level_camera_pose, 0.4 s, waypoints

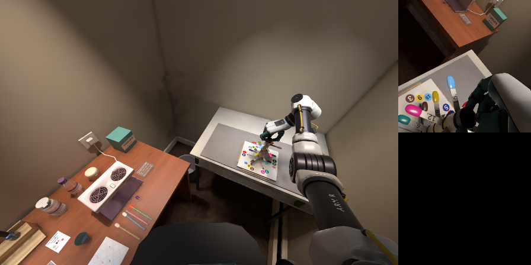R 372 547 468, 0 100 0, -100 0 8, 12, tips 18 27 106, 17 65 107, 7 44 72, -10 40 64, -21 39 57. Base. Camera 1516, 0 72 70, 100 0 0
R593637367500600500400500508012t500500500i500500500m500500500r500500500l500500500 B500500500

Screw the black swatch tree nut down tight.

R594637367500600500419500558000t500506499i501494498m500500495r500500495l501500497
